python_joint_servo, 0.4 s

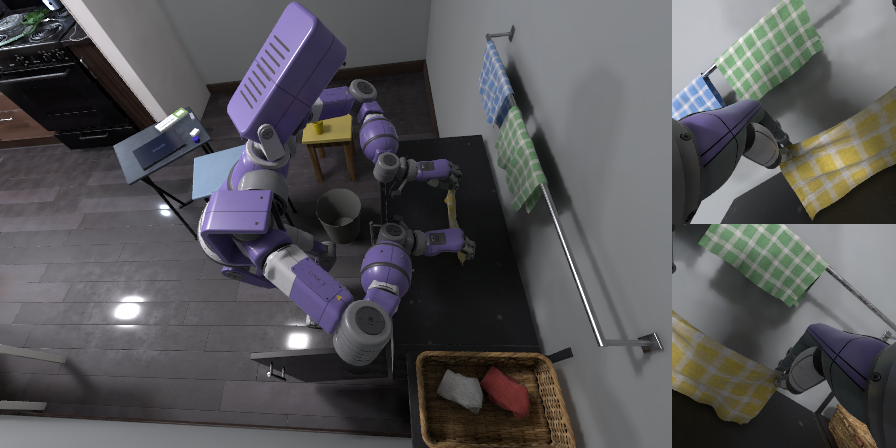R joints 113 46 -115 123 -9 -77 109, 571 -131 923, 61 0 -79, 79 -1 61, 0, tips 15 37 124, 21 51 126, 4 50 125, -12 51 121. L joints 92 42 -90 120 -11 -79 92, 572 84 922, 60 0 -80, -80 1 -60, 0, tips 15 -41 124, 21 -54 126, 4 -54 125, -12 -57 121. Torso joints 405. Base. Camera 349 -537 1750, -14 52 -84, 99 3 -15
right.servo_j([1.965, 0.811, -2.010, 2.143, -0.153, -1.336, 1.911])
right.gripper.move(0.000)
right.move_thumb(0.015, 0.037, 0.124)
right.move_index(0.021, 0.051, 0.126)
right.move_middle(0.004, 0.050, 0.125)
right.move_ring(-0.012, 0.051, 0.121)
left.servo_j([1.600, 0.725, -1.574, 2.101, -0.194, -1.374, 1.607])
left.gripper.move(0.000)
left.move_thumb(0.015, -0.041, 0.124)
left.move_index(0.021, -0.054, 0.126)
left.move_middle(0.004, -0.054, 0.125)
left.move_ring(-0.012, -0.057, 0.121)
torso.move(0.405)
base.move(0.000, 0.000, 0.000)

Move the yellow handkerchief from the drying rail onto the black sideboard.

right.servo_j([1.918, 0.812, -2.054, 2.191, -0.199, -1.393, 1.944])
right.move_thumb(0.016, 0.056, 0.118)
right.move_index(0.020, 0.038, 0.121)
right.move_middle(0.004, 0.046, 0.123)
right.move_ring(-0.012, 0.050, 0.120)
left.servo_j([1.554, 0.737, -1.625, 2.148, -0.245, -1.418, 1.647])
left.move_thumb(0.016, -0.056, 0.118)
left.move_index(0.020, -0.044, 0.122)
left.move_middle(0.004, -0.049, 0.123)
left.move_ring(-0.012, -0.057, 0.120)
